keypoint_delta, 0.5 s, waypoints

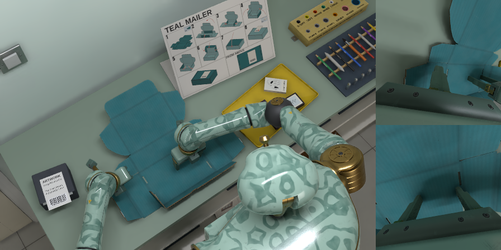R -9 1555 659, -2 100 3, 84 0 55, 83. L -226 1514 574, 19 88 43, 82 -39 42, 0. Base. Camera 1570, -1 89 46, 100 1 0

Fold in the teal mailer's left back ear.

R502512499498501497505500503 L442524530499499502499499502 B500500500
